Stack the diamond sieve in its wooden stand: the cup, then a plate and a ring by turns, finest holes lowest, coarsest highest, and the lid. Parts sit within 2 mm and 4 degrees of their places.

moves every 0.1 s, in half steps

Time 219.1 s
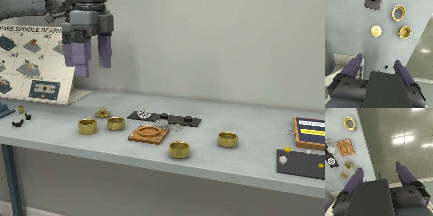C519 R463542436500600500469500405094e404447402 L431556526500600500469500405094e347514555

hold
B500499502
B501497508
B503493516
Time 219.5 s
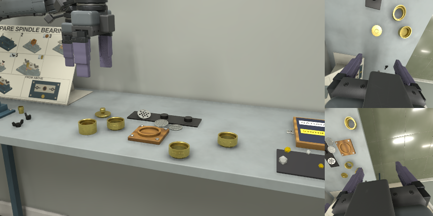C519 R464542437500600500471500404094e405447402 L431556527500600500470500404094e347514555

B505490524
B506487531
B508484538
B509481545
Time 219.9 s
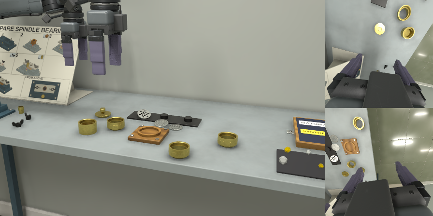C519 R471542444500600500480500402094e414447403 L429556530500600500480500402094e342514549

B511478552
B512476558
B513474563
B514472568
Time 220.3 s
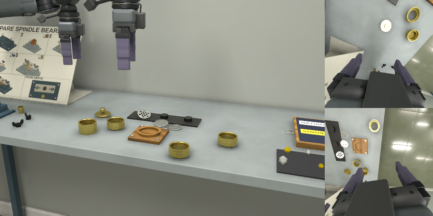C519 R481542457500600500499500400094e432447406 L424556534500600500499500400094e336514538

B515470572
B516469575
B517468578
B517467580
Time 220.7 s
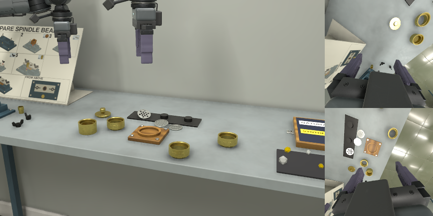C519 R489542473500600500519500402094e454447415 L418556537500600500519500402094e330514521

B517467581
B517467582
B518467582
B517467580
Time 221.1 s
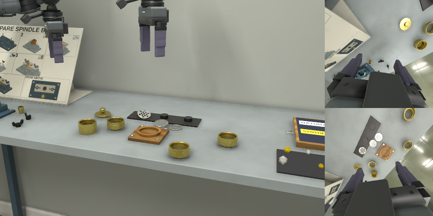C519 R494542499500600500546500411094e474447431 L408556540500600500546500411094e328514502

B517467578
B516469575
B515470573
B514472569
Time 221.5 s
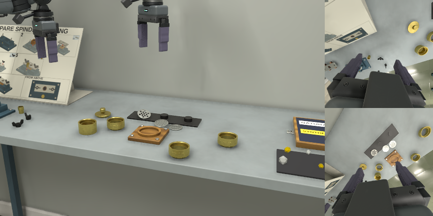C519 R493542520500600500565500424094e490447449 L400556540500600500565500424094e331514485

B513474564
B512475559
B511478553
B510480547
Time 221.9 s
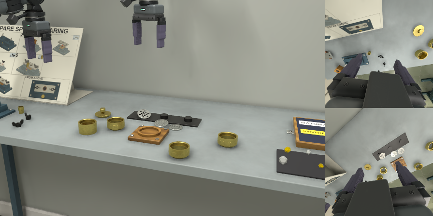C519 R490542533500600500576500435094e498447466 L395556539500600500576500435094e336514472

B508483540
B506486533
B505490526
B504493518
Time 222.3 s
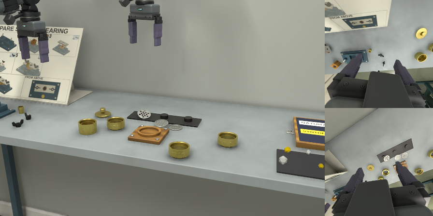C519 R486542543500600500583500444094e502447476 L391556538500600500583500444094e339514465

B502496510
hold
hold
hold
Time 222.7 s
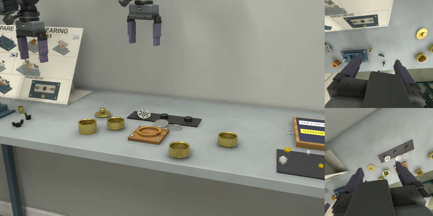C519 R486542544500600500584500445094e502447478 L390556537500600500584500445094e340514464

hold
R496502496500500500479
R489506486500498500500
R472516463500496500500
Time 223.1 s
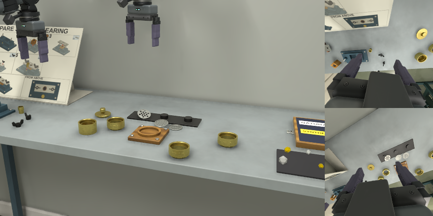C519 R484543542500600500584500446090e503447477 L390556538500600500584500445094e340514464

R454526442500494500500
R441534426500492500500
R436534420500492500500e522524471
R434536416499494501500e516526473
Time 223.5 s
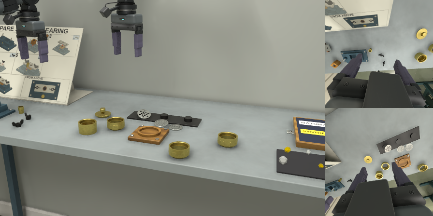C519 R471550525500600500587500451073e509452471 L390556537500600500584500445094e340514464

R434538416499494501500e509530477
R436542420500492500500e502534482
R437546422500492500500e496538484
R440552424500494500500e490542487
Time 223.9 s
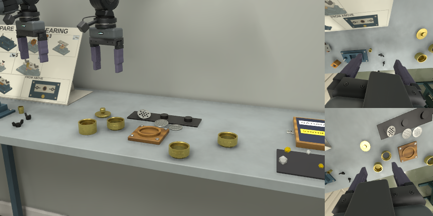C519 R457560508500600500589500455073e509460466 L390556537500600500584500445094e340513464

R443562427500494500500e485546490
R448572436500492500500
R455580446499492501500
R469586460499494501500
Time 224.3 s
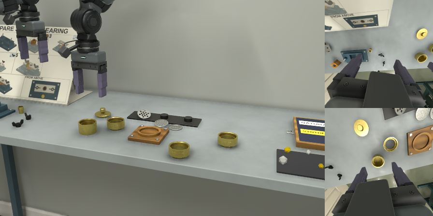C519 R446576494500600499592500460073e505471464 L390556537500600500584500445094e340514464

R482582476500494500500
R492562489500494500500e480526497
R497540497501496501500
R501520501
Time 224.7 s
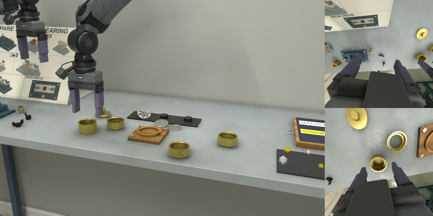C519 R444588492500600500593500463073e500478463 L390556538500600500584500445094e340513464

R500508500
R500502500
hold
hold
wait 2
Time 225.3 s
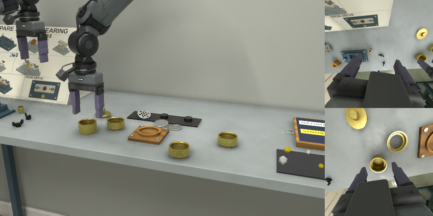C519 R444589492500600500593500463073e500479462 L390556537500600500584500445094e340513464

R499506499
R497516497
R496526499
R497532500
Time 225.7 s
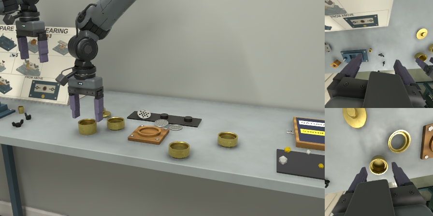C519 R444592492500600500593500463073e498480462 L390556537500600500584500445094e340513464

R499532499
R499526499
R500518500
R500510500
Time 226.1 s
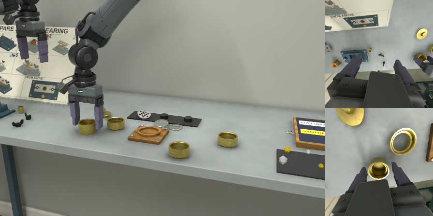C519 R444598492500600500593500463073e496483461 L390556537500600500584500445094e340513464

hold
R500500500
hold
hold
R500500500500500500478
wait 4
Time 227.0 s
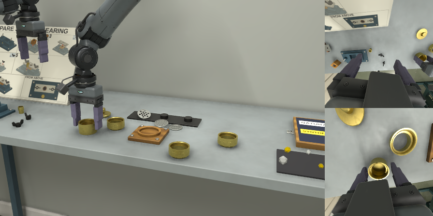C519 R444599492500600500593500463060e496484461 L390556537500600500584500445094e340513464

hold
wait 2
R500496500
R500490500e503492509
R510474499
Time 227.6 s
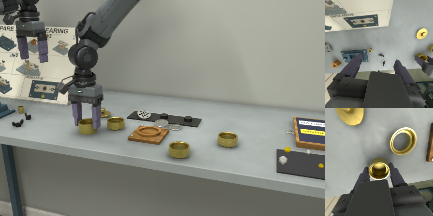C519 R444598492500600500593500463056e496483462 L390556537500600500584500445094e340514464

R525452497
R554442492
R582452487
R599470484e564454460
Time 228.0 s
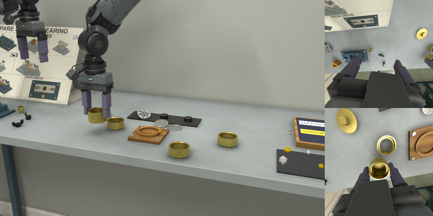C519 R454587490500600500593500463056e507475457 L390556538500600500584500445094e340514464

R603484483e557456458
R603492486e550464451
R606500483e542470451
R598508483e532478458
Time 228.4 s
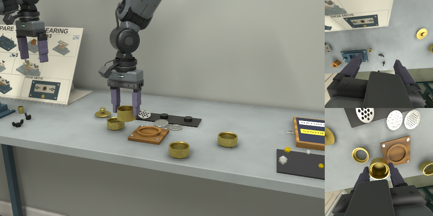C519 R478586486499600500593501464056e519467447 L390556537500600500584500445094e340514464

R585516487e520488469
R561522491e509498483
R534524495
R511518497
